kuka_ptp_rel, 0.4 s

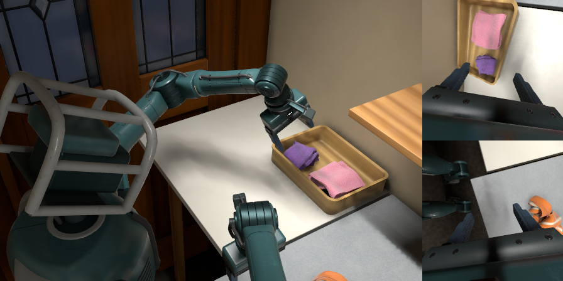R joints 132 40 -107 125 -61 67 -25, 344 -75 956, 12 24 -96, 96 21 17, 80. L joints 106 43 -81 88 78 -97 -34, 571 253 1009, 43 11 -90, -87 -21 -44, 90. Torso joints 245. Base. Camera 107 -611 1731, 21 76 -61, 96 -27 0

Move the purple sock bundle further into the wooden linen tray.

END
